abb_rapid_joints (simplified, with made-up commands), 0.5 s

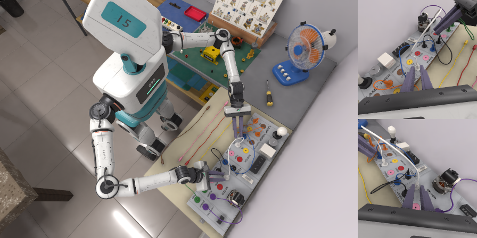R joints 84 49 -100 96 -114 30 20, 632 -147 78, 60 44 -67, 62 -78 5, 18. L joints 78 47 -90 95 -99 35 -5, 603 95 87, 48 -56 -67, -79 -61 -5, 18. Torso joints 328. Base. Camera 564 -332 1096, -26 31 -91, 84 54 -6
T_ROB_R: MoveAbsJ [83.8,49.0,-100.0,95.8,-113.8,29.6,20.3], v10, fine, tool0;
T_ROB_R: g_MoveTo 18.1;
T_ROB_L: MoveAbsJ [78.1,46.7,-90.0,95.5,-98.6,34.6,-4.6], v10, fine, tool0;
T_ROB_L: g_MoveTo 18.1;
Set_torso [328.0];
Set_base [0.0,0.0,0.0];

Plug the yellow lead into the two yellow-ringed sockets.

T_ROB_R: MoveAbsJ [100.9,39.2,-103.6,89.5,-89.4,60.6,-2.2], v150, fine, tool0;
T_ROB_L: MoveAbsJ [96.9,40.6,-91.7,93.0,-87.7,68.8,-14.8], v200, fine, tool0;
Set_base [-0.1,0.0,0.0];
